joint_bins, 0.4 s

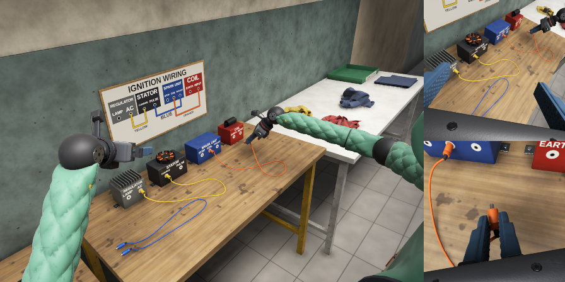R joints 61 47 -55 71 -98 57 -21, 1027 -432 97, 54 38 -75, 57 -82 0, 13. L joints 51 51 -19 118 -98 71 -2, 758 268 437, 60 -66 -46, -75 -66 -4, 110. Torso joints 676. Camera 35 482 830, 72 -50 -47, -59 -80 -6

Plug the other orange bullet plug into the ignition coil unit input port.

140 111 125 77 106 114 151 0 128 128 128 128 128 128 128 255 128
